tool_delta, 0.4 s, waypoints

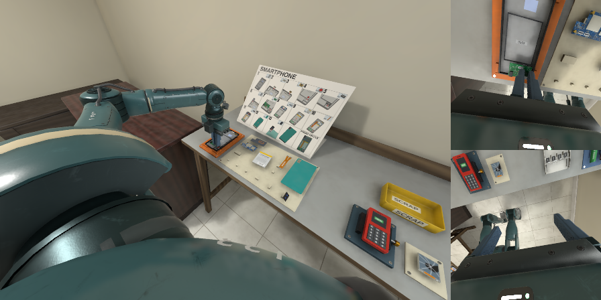R 454 202 -87, 0 100 0, 74 0 -67, 110. L -38 418 498, 1 100 0, 74 -1 -67, 8. Base. Camera 460, 0 68 73, 100 0 0

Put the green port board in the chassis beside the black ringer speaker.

R500500500 L493482505501499499498 B500500500
